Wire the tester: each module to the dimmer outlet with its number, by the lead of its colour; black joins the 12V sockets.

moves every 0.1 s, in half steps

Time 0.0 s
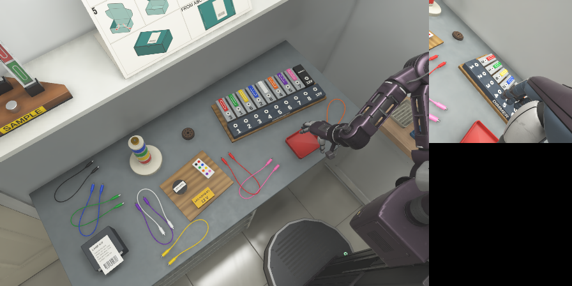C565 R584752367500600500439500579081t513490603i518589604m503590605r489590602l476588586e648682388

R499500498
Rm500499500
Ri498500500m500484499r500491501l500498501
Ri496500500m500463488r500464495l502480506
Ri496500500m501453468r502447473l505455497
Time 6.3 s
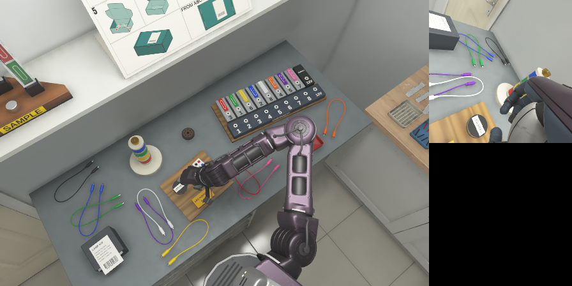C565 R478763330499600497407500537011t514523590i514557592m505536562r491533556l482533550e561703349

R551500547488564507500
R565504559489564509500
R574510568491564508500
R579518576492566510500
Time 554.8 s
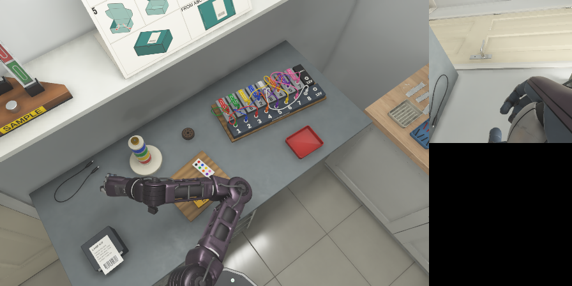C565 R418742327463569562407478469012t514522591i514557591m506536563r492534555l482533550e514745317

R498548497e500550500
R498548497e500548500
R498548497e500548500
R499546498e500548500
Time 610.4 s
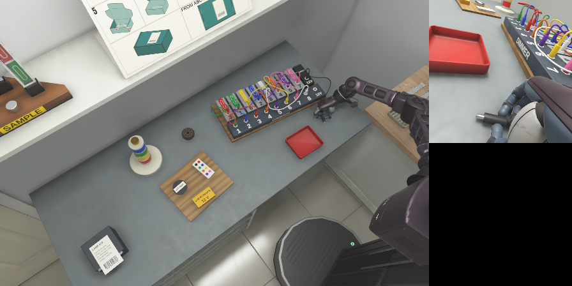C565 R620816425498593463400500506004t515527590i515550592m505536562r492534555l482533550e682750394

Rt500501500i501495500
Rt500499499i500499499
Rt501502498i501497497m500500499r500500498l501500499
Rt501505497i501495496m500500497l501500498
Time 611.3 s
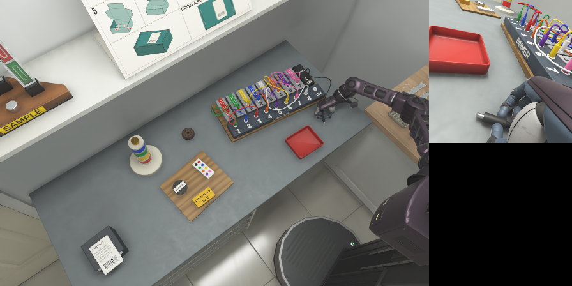C565 R620816425498593463400500506002t515527590i516547591m505536557r492534552l483533546e682750394

R501488497r500500498l500500498
R499484498
R499484498t501507497m500500498r500500498l500501499
hold
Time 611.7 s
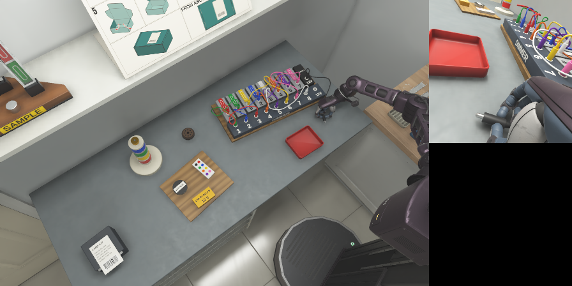C565 R620814425498593463400500506002t515527590i516547592m506536555r492533550l482533544e683749395

hold
R499498498m500501499r500501499l500501499
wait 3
Rr499501499
hold
hold
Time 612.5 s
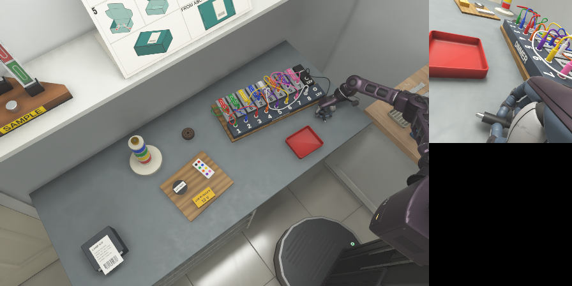C565 R620813425498593463400500506003t515528590i516547592m506537553r491535547l482535543e683749395

R499482498502500499500t501513493i502488493m500500501r500501500
R500460500504500500500t503521487i504481486r500501501l500500501
R499422505512498500500t503525483i505478482r500501500
R495394512521496500500t503525482l500501500
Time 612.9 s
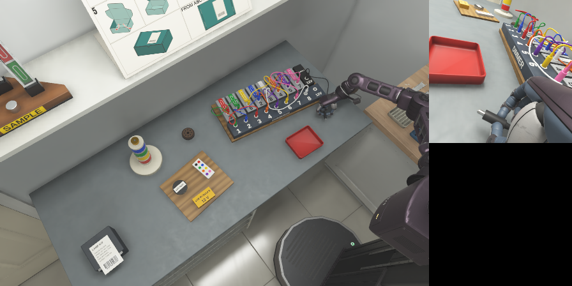C565 R620807426498594465400500505001t516529590i516546591m505537554r491536548l482535544e686745395

R492380521537494499500t503525482m500500499l500500499e542428508
R488386528548492500500i505478482r500500499e535430508
R489406532557490499500e532446500
R487426538561490501500e524464498
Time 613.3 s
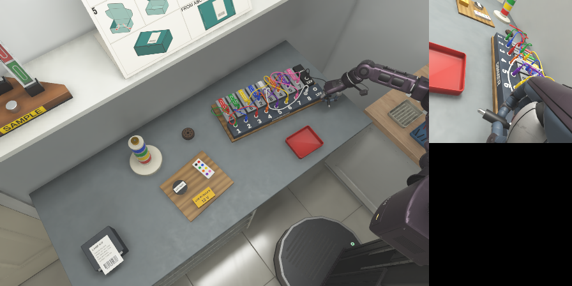C565 R618786432500600493400500500000t516529590i516547592m506537553r491536547l481535543e693733397

R488446539564490502500e522474494
R486458540565490504500e519476496
R487468538565490504500e518484494
R487474538565490504500
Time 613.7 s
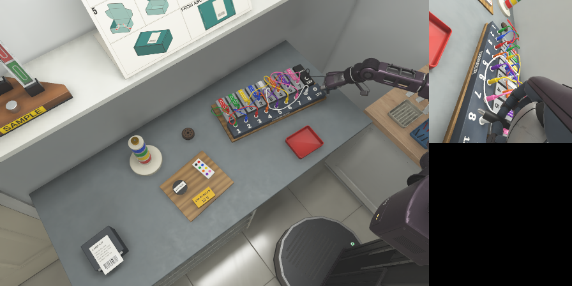C565 R616778441497594534400500494000t516529590i516547592m506537553r491536547l481535543e697728396

R488482539565490504500
R487488542564490507500
R489494541565490508500
R489498541565490508500
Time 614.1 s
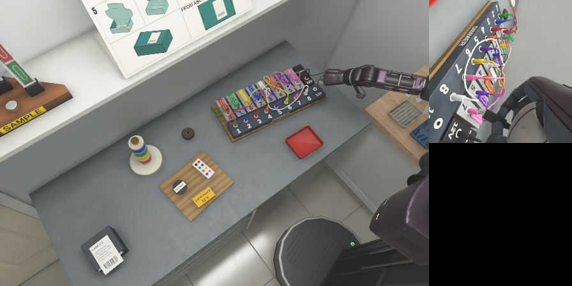C565 R614774449492576565401500488000t516529590i516547592m506537553r491536547l481535543e698729395

R488506539563490509500
R489522537556490509500
R490548527543492507500
R496572516528496504500
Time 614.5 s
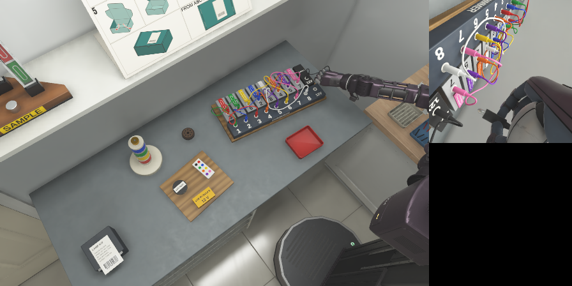C565 R612777458483543589402499481000t516529590i516547592m506537553r491536547l481535543e698738393

R500582507
R501578502
R500556500
R499536498502500499500
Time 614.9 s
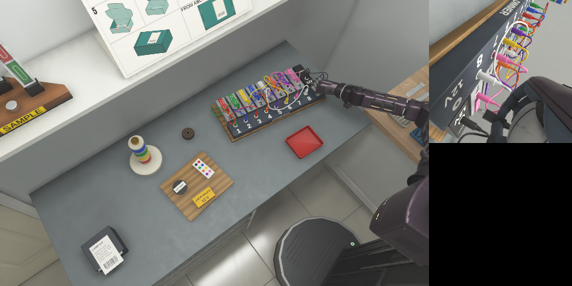C565 R612790459482538591402499480000t516529590i516547592m506537553r491536547l481535543e694753388

R499512498
hold
hold
hold
hold
